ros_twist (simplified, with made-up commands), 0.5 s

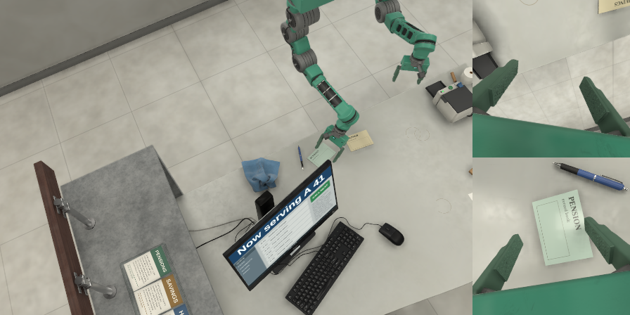R 459 -324 40, 19 -50 -84, -94 -35 0, 104. L 366 141 244, 2 -10 -100, -54 -84 7, 104. Base. Camera 1207 -924 1963, -43 8 -90, 40 91 -11

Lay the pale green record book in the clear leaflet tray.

right_twist: {linear: {x: -0.011, y: -0.026, z: 0.001}, angular: {x: 0.00, y: 0.00, z: 0.00}}
right_gripper: {position: 0.104}
left_twist: {linear: {x: 0.000, y: 0.000, z: 0.000}, angular: {x: 0.00, y: 0.00, z: 0.00}}
left_gripper: {position: 0.104}
cmd_vel: {linear: {x: 0.000, y: 0.000}, angular: {z: 0.000}}
